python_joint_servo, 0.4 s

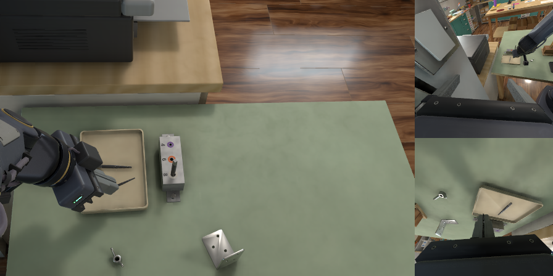R joints 24 9 7 135 93 -45 112, 328 -413 57, 18 -53 -83, 87 47 -11, 1. L joints -36 -13 -5 119 18 33 117, 362 20 343, 48 -72 -51, -88 -38 -29, 110. Torso joints 438. Camera 5 -479 765, 51 -12 -85, 1 -99 14
right.servo_j([0.413, 0.157, 0.128, 2.348, 1.622, -0.792, 1.963])
right.gripper.move(0.001)
left.servo_j([-0.630, -0.228, -0.091, 2.075, 0.313, 0.570, 2.049])
left.gripper.move(0.110)
torso.move(0.438)

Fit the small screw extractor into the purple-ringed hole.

right.servo_j([0.397, 0.115, 0.118, 2.338, 1.479, -0.812, 1.299])
right.gripper.move(0.000)
